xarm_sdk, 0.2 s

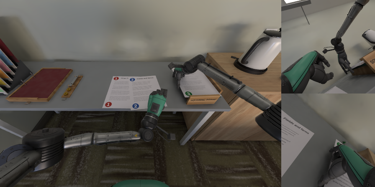R 699 -235 42, 0 0 -100, 100 2 0, 72, tips 15 -12 123, 16 106 124, 6 44 75, -10 40 67, -21 39 60. L 531 -125 93, 86 -41 -31, -28 12 -95, 10, tips 15 -29 125, 15 -65 125, 6 -43 75, -10 -40 66, -21 -39 60. Base. Head 0 36. Camera 166 0 484, 69 0 -72, 0 -100 0
right.set_servo_cartesian([698.6, -234.6, 41.6, -179.7, 0.2, 91.3])
right.set_gripper_position(638)
right.move_thumb(15.0, -12.3, 122.8)
right.move_index(15.8, 106.0, 123.6)
right.move_middle(6.5, 43.6, 74.6)
right.move_ring(-9.6, 39.9, 66.6)
right.move_little(-20.8, 39.1, 59.6)
left.set_servo_cartesian([531.5, -124.7, 93.2, -107.8, -0.8, -115.0])
left.set_gripper_position(91)
left.move_thumb(15.1, -28.8, 124.7)
left.move_index(15.5, -64.9, 125.4)
left.move_middle(6.5, -43.3, 74.6)
left.move_ring(-9.9, -40.2, 66.2)
left.move_little(-21.1, -39.1, 59.5)
base.move(0.0, 0.0, 0.0)
head.move(-0.1, 35.9)

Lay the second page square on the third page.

right.set_servo_cartesian([695.2, -235.7, 41.8, -179.7, 0.2, 90.9])
right.set_gripper_position(639)
right.move_thumb(14.9, -13.2, 122.4)
right.move_index(15.4, 106.5, 123.3)
right.move_middle(6.5, 43.5, 74.5)
right.move_ring(-9.8, 40.0, 66.7)
right.move_little(-20.5, 39.0, 59.6)
left.set_gripper_position(92)
left.move_thumb(15.1, -28.9, 124.7)
left.move_index(15.4, -65.2, 125.4)
left.move_middle(6.1, -43.3, 74.4)
left.move_ring(-9.9, -40.2, 65.9)
left.move_little(-21.3, -39.1, 58.9)
base.move(0.0, 0.1, 0.0)
